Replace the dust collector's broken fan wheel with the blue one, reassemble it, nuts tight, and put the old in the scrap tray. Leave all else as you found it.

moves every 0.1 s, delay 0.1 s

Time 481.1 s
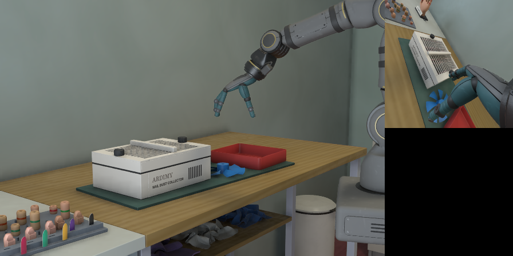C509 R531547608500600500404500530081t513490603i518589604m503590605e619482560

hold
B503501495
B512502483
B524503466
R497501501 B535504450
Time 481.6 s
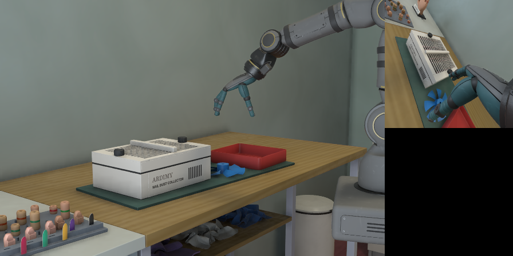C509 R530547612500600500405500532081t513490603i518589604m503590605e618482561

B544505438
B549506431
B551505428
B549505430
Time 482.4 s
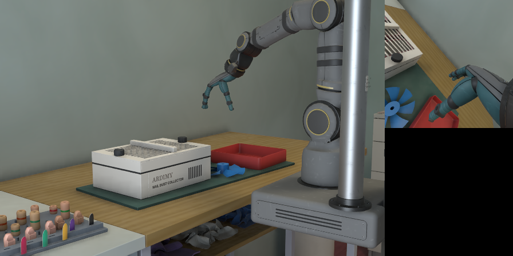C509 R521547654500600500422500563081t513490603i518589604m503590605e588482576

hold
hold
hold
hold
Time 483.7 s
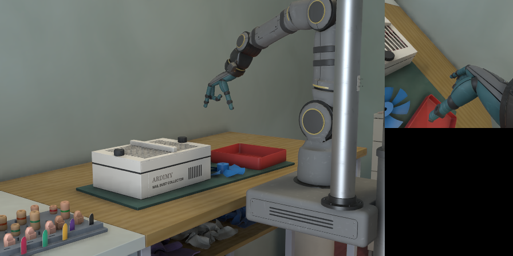C509 R522547657500600500423500564061t513490603i513589604m505537567e585482578

Rt500501500i500499500
R497501497500501500500t500506501i500494501
R492503492500503500500t500512501i500489501
R484506483500507500500t500515501i500485501
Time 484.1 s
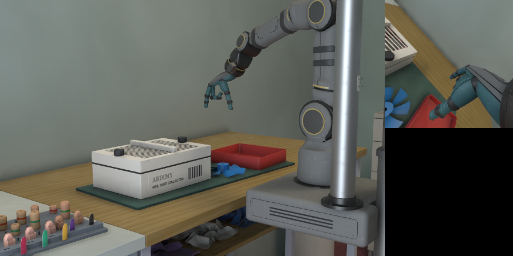C509 R522547656500600500424500564055t513493604i513585605m505536563e585482578

R476509474500511500500t500513500i500488500
R468512465500514500500t500510501i500489501m500500499
R462515458500517500500t500502500i500499500
R458516453500519500500t500501500i499500500
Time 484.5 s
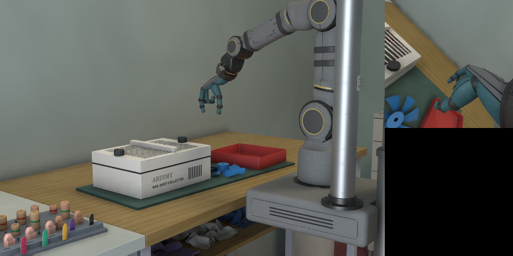C509 R515550648500600500431500572032t513508605i513569606m505536562e585482576

R456517451500520501500
R457516453500519501500
R461514458500518501500m500500501
R468512466500515501500
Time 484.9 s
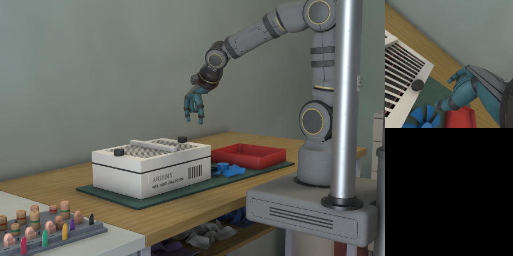C509 R502555634501600500446501584032t513508605i512570605m505536562e582482576

R475509474500511501500
R484505484500507501500
R491503492500504501500
R497501497
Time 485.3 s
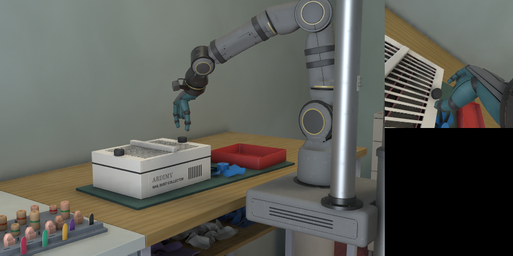C509 R494558626500600500456500590032t513508605i512570605m505536563e577482579

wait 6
R500500502
hold
hold
hold
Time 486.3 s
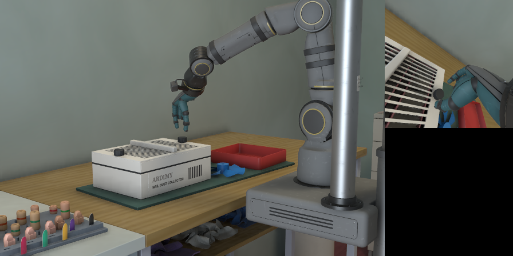C509 R494558626500600500458500591032t513508605i512570605m505536563e576482580

R501506503i501499500
R501513504t500504500i501495500
R502519505i500495500
R502522505t500504500i500495500
R502520504t500504500i500495500
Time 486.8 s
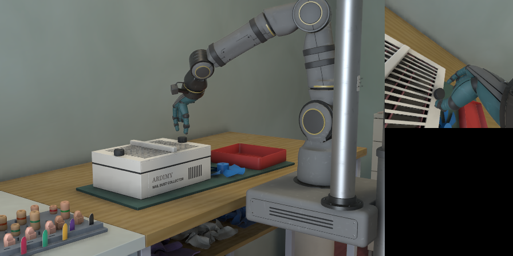C509 R494561626500600500458500591028t513511605i513567605m505536563e575482581

R501516503t500504500i500495500
Rt500504500i500495500
Rt500504500i500495500
Rt500505500i500494500
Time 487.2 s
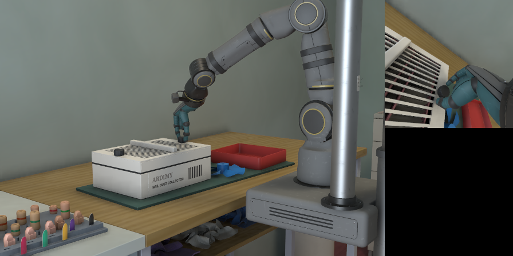C509 R494567627500600500458500591021t513515605i513561605m505536563e574483583

Rt500505500i500494500
Rt500505500i500494500
Rt500505500i500498500
Rt500501499i500497499
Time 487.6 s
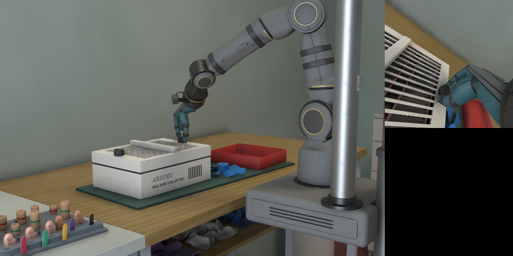C509 R494567627500600500458500591014t513520605i513556606m505536563e573483583

Rt500506499i501492498m500500499
Rt501511497i502487496m500500497
Rt501514496i502485495
R500500500500499500500m500500497
R500500501500492500500t501514496i502485495m500500497
R500500501500484500500
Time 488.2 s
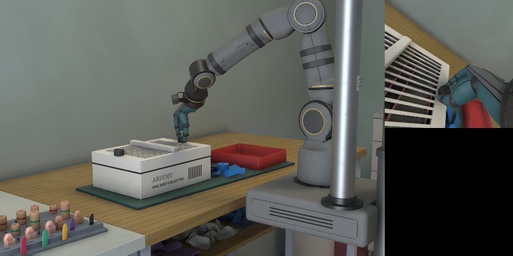C509 R494567627500600500457500590011t513522604i513554605m505536559e573483583

R501500500500473500500m500500497
R501500500499464500500
R501500500500460500500
R501499501500460500500t500512497m500500498
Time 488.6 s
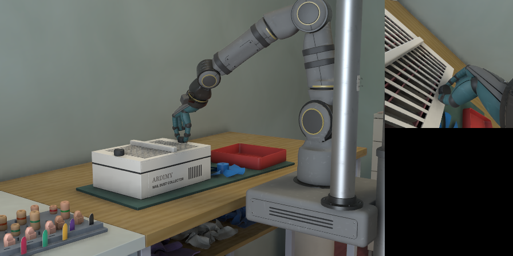C509 R494567627501600499434501575010t514523604i513555605m505536556e576482581

R500500501501462501500
R500500501500461501500
R500500501500459501500m500501498
R500499501500456501500
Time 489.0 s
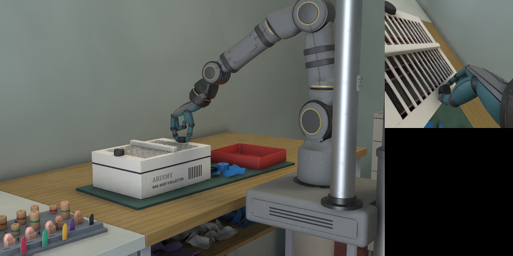C509 R494567627501600500410501544010t514523604i513555605m505537555e577482582

R500499501500451501500
R499499501499445501500
R499499501499440501500
R500499501499438501500
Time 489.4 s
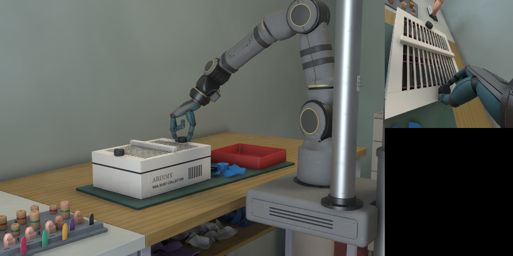C509 R494567627501600501400502495011t514523604i513555605m505537553e575483587

R500499501499437501500
R500500501499436501500
R501500502499436500500
R501500502499437500500
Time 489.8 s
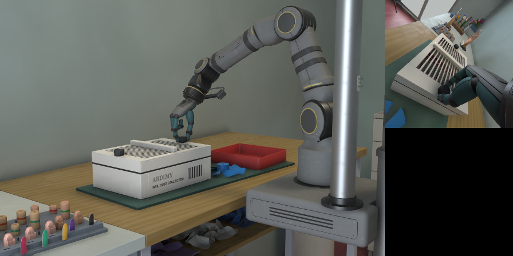C509 R494567627500600501424501435011t514522604i513554605m505537553e569488600

R501500502499451500500
hold
hold
hold
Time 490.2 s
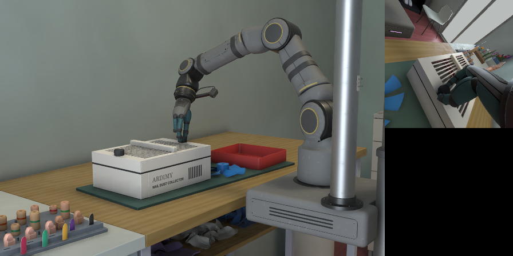C509 R494567627500600500463500407011t515522604i513554605m505537553e562495610

Rt498513496
hold
Rt498511497i502487496
Rt499504499i501494499
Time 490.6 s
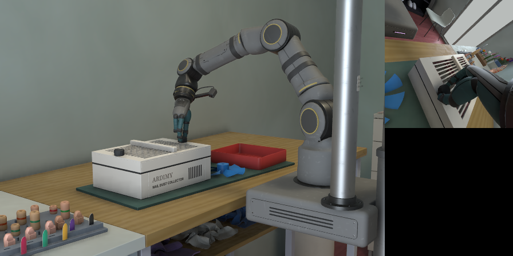C509 R494567627500600500466500406011t514522604i513555605m505537553e561496611

Rt500499500i500500499
R501500504t500498500i500501500
R502499507t500498500i500501500
R504499509t500497500i500501500
R505499511t500495500i500503499
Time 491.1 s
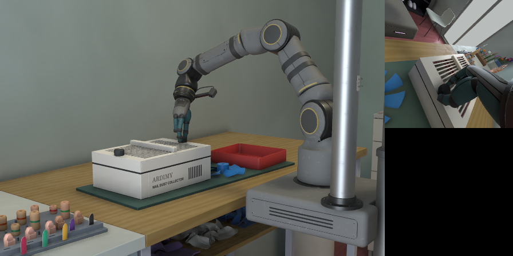C509 R494567628500600500466500406015t515521604i513559606m505537553e561496611

R506499510500503500500t499491500i500507499m500499504
R507499508500507499500t499493500i501505499m500499506
R509499505500511499500t499496500m500499507
R509499502500514500500m500500505
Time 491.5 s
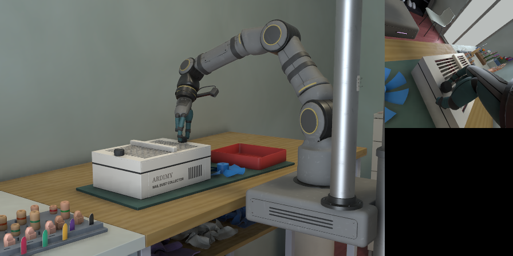C509 R496567630500600500464500407027t514513604i512570605m505536556e562496612

R510500500500515500500i500496500m500500504
R510500500500515500500t499500500i500494500
R510500501500515500500i500492500
R510500502500515500500i501491500
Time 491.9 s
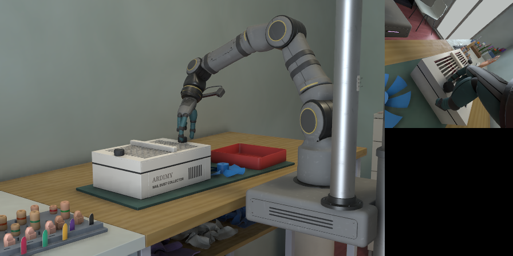C509 R498567630500600500451500413030t513512604i512573605m505536562e565493609

R510499503500515500500i501489500
R509499504500515500500i501488500
R509500505500515499500i500487500
R507500506500515499500
